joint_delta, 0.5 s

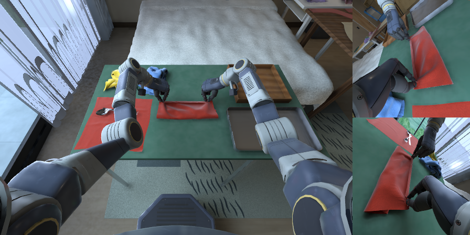R joints 17 55 -33 34 64 -77 -81, 599 -157 833, 1 2 -100, 25 97 2, 0, tips 15 37 125, 17 49 125, 6 45 63, -10 43 56, -22 42 51. L joints -11 54 28 34 15 -81 -85, 600 66 832, 1 -2 -100, -24 97 -2, 0, tips 15 -37 125, 17 -49 125, 6 -45 63, -10 -43 56, -22 -42 51. Torso joints 601. Base. Head 0 57. Camera 73 -1 1453, 56 0 -83, 0 -100 0

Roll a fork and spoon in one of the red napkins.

R496496503482501512484500t504530486i506473485m500500500r500500500l500500500 L515517497441498533487501t504468485i506529484m500501501r500500500l500500500 B500500500
